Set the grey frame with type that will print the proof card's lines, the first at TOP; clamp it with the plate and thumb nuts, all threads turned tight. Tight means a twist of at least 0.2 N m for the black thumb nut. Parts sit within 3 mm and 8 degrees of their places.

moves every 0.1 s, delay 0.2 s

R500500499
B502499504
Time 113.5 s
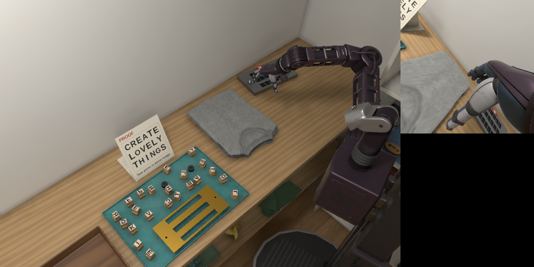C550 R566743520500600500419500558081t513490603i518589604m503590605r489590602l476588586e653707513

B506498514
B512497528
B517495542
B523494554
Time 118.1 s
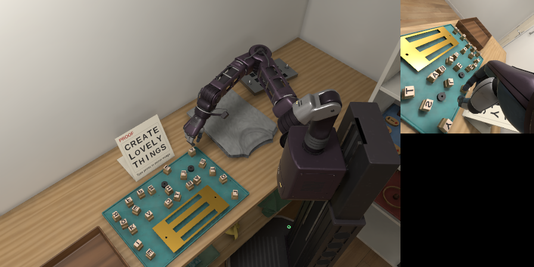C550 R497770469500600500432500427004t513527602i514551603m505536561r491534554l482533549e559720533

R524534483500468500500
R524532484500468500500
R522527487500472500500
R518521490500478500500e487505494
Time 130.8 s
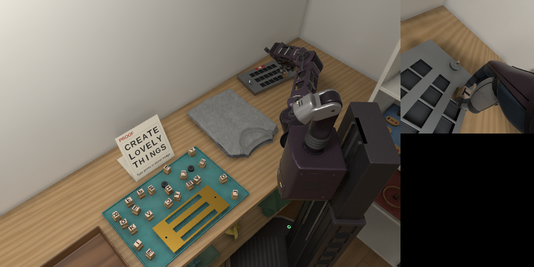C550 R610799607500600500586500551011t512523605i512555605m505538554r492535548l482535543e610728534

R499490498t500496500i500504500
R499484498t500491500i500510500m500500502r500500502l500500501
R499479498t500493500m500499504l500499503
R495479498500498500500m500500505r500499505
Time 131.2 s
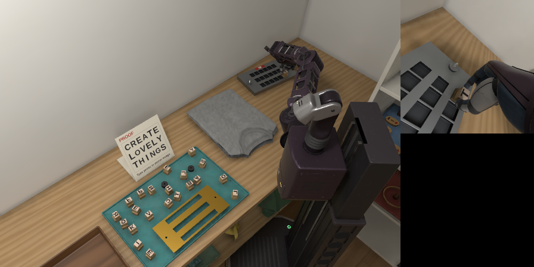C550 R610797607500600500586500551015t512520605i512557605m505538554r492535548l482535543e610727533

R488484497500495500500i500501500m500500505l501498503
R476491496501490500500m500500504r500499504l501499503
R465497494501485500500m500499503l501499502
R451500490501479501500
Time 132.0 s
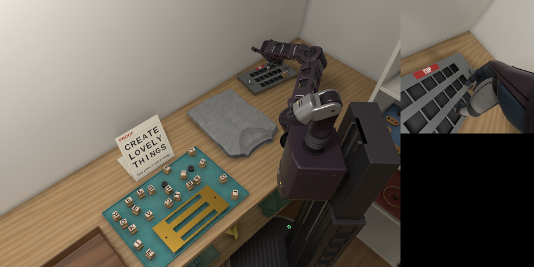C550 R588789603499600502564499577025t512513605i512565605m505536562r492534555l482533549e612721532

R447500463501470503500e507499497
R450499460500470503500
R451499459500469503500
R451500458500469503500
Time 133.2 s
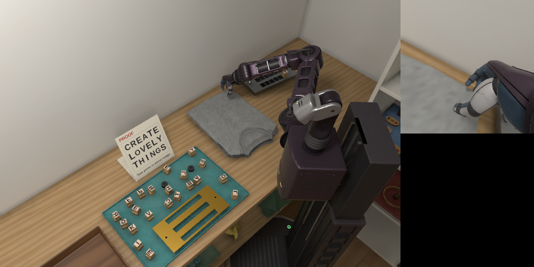C550 R532789561490599495454500589025t512513605i512565605m505536562r492534555l482532550e610721533

R459499458498468502500e478512507
R463499456498468502500e478513506
R466499455497467502500
R471500452497467501500
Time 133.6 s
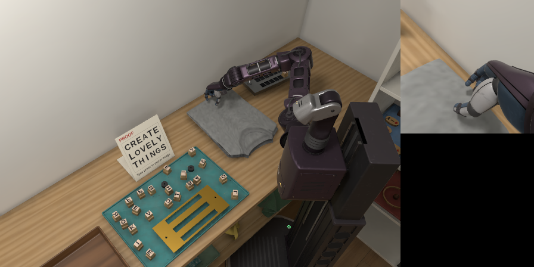C550 R513789543492599488418500557025t512513605i512565605m505536562r492534555l482532550e601724536

R475500450497467501500
R481500448497467501500
R485499446497467501500
R489499446498467500500
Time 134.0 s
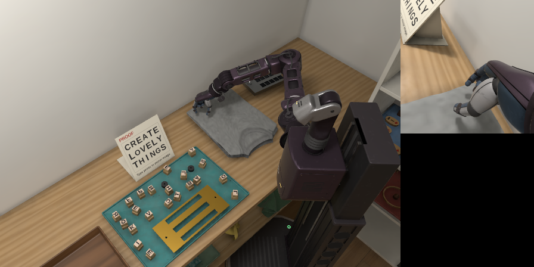C550 R502789525497598482401500517025t512513605i512565605m505536562r492534555l482533550e592729538

R491499445498467500500
R495500446497467499500
R498500446497467499500
R502500447498466499500e467514495
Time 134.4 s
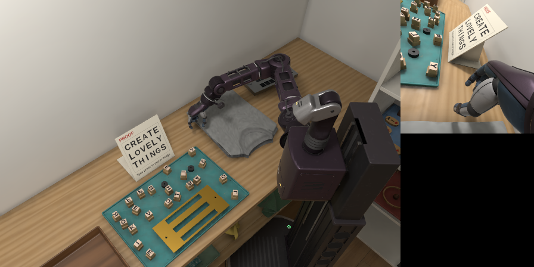C550 R498789504506598480404500473025t512513605i512565605m505536562r492534555l482533550e582735538

R504500448498466499500e465512493
R507503450498467498500
R509506451498468498500
R510510458498472498500
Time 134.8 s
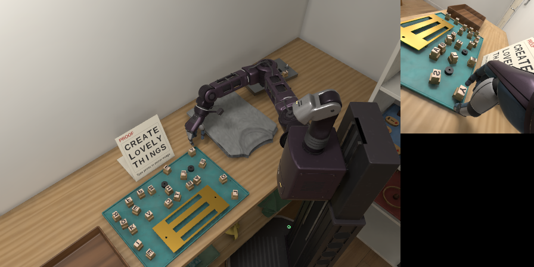C550 R499789484516597482425500434025t512513605i512565605m505536562r492534555l482533550e570740537

R510511467499477498500
R507511479499485499500
R505508487500491499500
R503505493500496500500
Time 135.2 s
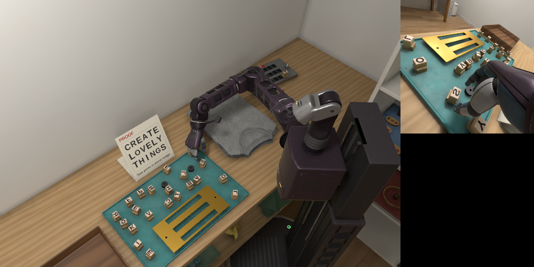C550 R503793469524596487453500412025t512513605i512565605m505536562r492534555l482533550e557746533

hold
hold
hold
hold
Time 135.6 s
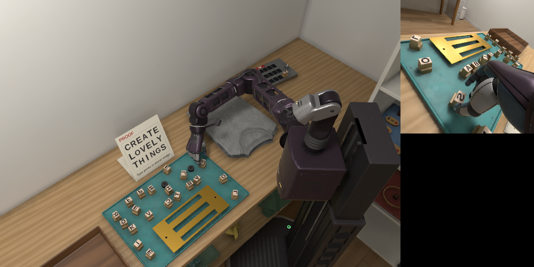C550 R503795467525596488458500409025t512513605i512565605m505536562r492534555l482533550e555748531

hold
R501500500
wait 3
R501506499t500505500i500494500
R501512499
R501514499t500505500i500494500
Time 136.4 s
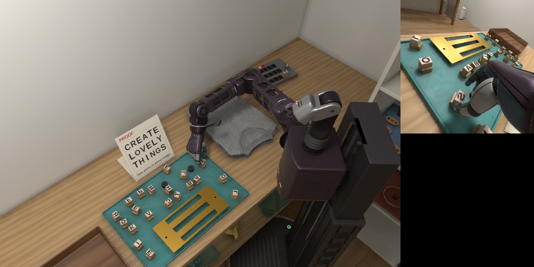C550 R504795467525596488458500409025t512513605i512565605m505536562r492534555l482533550e555748531

R500511499t500505500i500494500
Rt500505500i500494500
R500502499500499500500t500505500i500494500
Rt500505500i500494500
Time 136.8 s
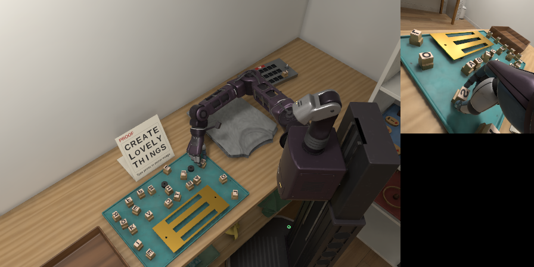C550 R504800467525596488458500409016t512519605i513558606m505536562r492534555l482532550e555750531

Rt500503499i500496499
Rt501507498i502492497m500500498r500500498l500501499
R500499499t501508498i502491497m500500497l501500498
R500495499t501510498r500500497
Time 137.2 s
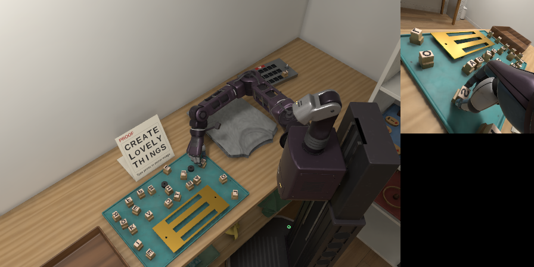C550 R504800467525596488459500409012t512521605i512555606m505536562r492534555l482532550e555750531

R501490499m500500497l501500498
R501483499m500500497r500500498l500500498
R501478499t501509498i501491498r500500498l500500498
R500475499m500500497r500500498l500500498
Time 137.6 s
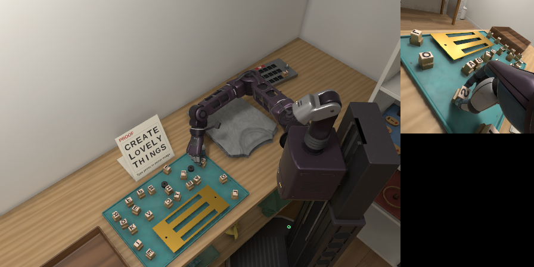C550 R504799467525596488459500409011t513522605i513554605m505536559r492534553l483533548e555749531

R500476499
R500484499m500501498r500501498
R501493499
hold
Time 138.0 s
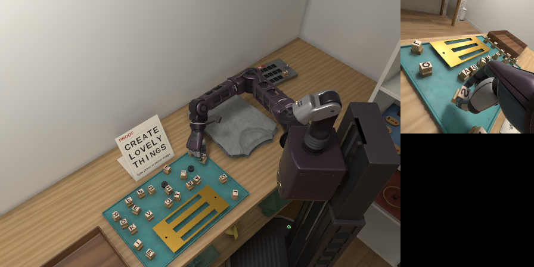C550 R504791467525596488459500409011t513522605i513554606m505536556r492534551l482533546e555747532

Rr499501499l500501499
hold
R500498501500502500500
R499494503500504500500
R497492509500509500500
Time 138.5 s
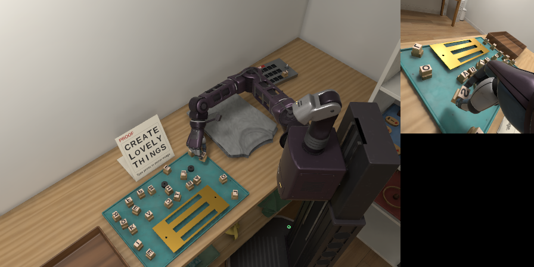C550 R504788467525596488459500409011t513522605i513554606m505537554r491535549l482534544e555746532

R496494516500514500500
R495497525500521500500
R495499533500528500500
R495500539501532500500
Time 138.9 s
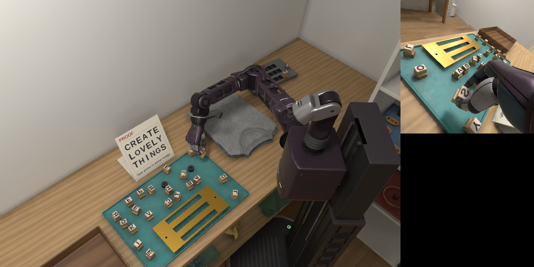C550 R502786472523596485446500416011t513522605i513554606m505537554r491535549l482534544e558744533

R497499542500534500500
R499499543500534500500
R501500544500534500500
R503500543501534500500
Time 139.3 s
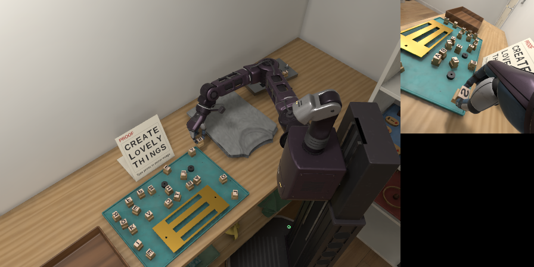C550 R501786487515596476416500446011t513522605i513554606m505537554r491535549l482534544e571739537

R505500543501534500500
R507499544500533500500
R509500544500533500500e530487499
R512500544500534500500
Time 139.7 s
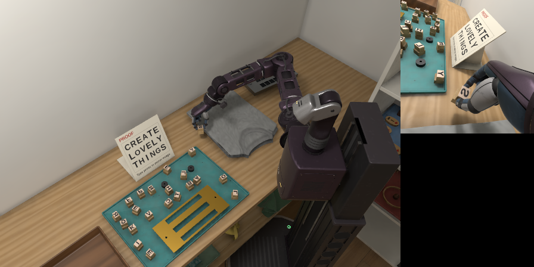C550 R502786504503596473401500488011t513522605i513554606m505537554r491535549l482534544e585733538

R514499543501534500500
R517500542501534500500
R519500542500533500500
R522500542500534500500
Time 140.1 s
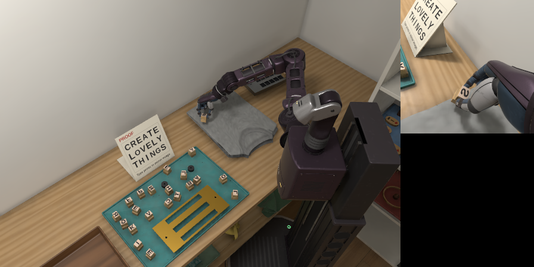C550 R506786522491596474405500532011t513522605i513554606m505537554r491535549l482534544e595727537

R524499541500534500500
R527500539500534500500
R529500538500534500500
R531500537500533499500e517500495
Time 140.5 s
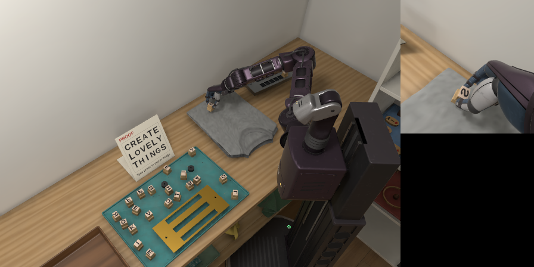C550 R515786538480596480429500571011t513522605i513554606m505537554r491535549l482534544e604724535

R533500536501534499500
R535500535501533499500t502509498l500501499
R536500535501533500500
R538499535500534500500
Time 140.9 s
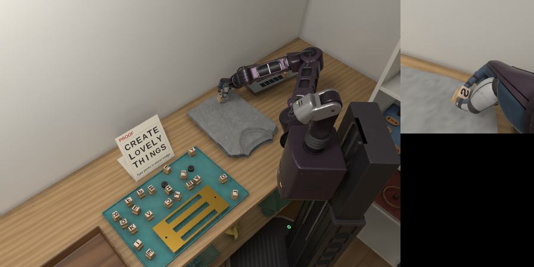C550 R527786553474596491467500594011t513522605i513554606m505537554r491535549l482534544e611723533

R539500534500534500500
R540500533500534499500
R541500532500533499500
R543500531500533499500
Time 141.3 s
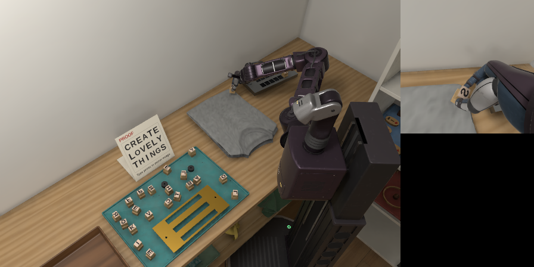C550 R542786567472596503511500599011t514522605i513554606m505537554r491535548l482535543e615722531

R545500529500533499500e498486498
R547501526500533499500e492477498
R549502523501533499500e490476498
R546503519501530499500e490482499
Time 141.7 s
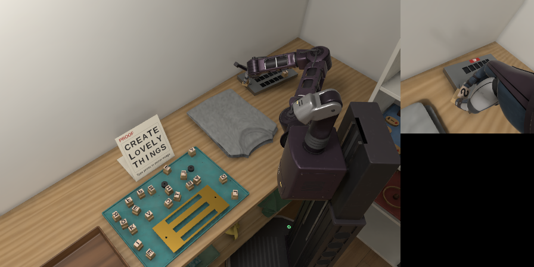C550 R560786580476596514553501585011t514522605i513554606m505537554r491535548l482535543e617719530

R540503514500525500500e492489500
R529504509500519500500
R519503505500512500500
R510502503500507499500
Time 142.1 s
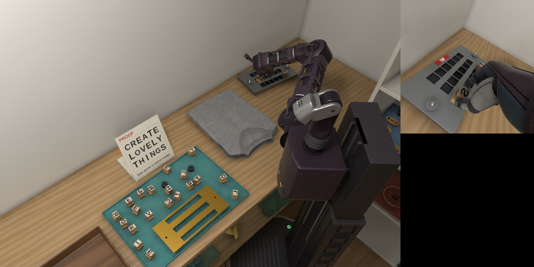C550 R577788587483596522580501560011t514522605i513554606m505537554r491535548l482535543e614712529

R504501501
hold
hold
hold
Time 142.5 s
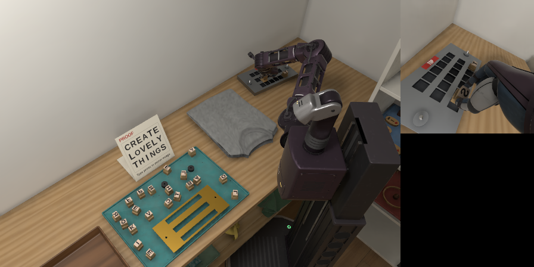C550 R581789588485596523585501552011t514522605i513554606m505537554r491535548l482535543e613712529

hold
hold
R498499498
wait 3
R499502499499501498500
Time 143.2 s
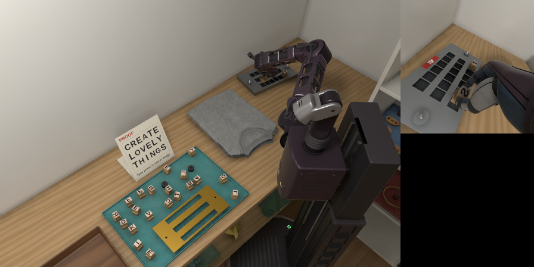C550 R581789588485596523585500552011t514522605i513554606m505537554r491535548l482535543e613712529

R498506499499501496500e487501505
R498511500499501496500e482501507
R498515500499500497500
R499515499
R499513498
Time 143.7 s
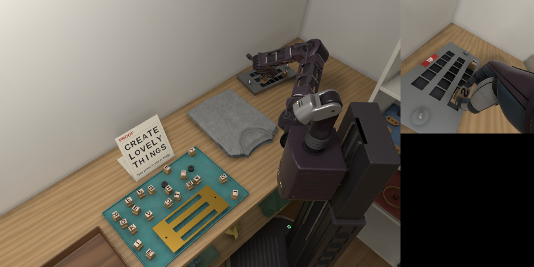C550 R581790588489597522586498552011t514522605i513554606m505537554r491535548l482535543e609712531

R500509499
R500507499
R499504499
R499503499t500509498
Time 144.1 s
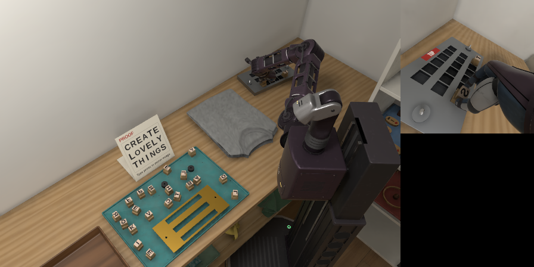C550 R581796588490597521586497552011t514522605i513554606m505537554r491535548l482535543e607714532

hold
hold
hold
Rt500506499i500493498
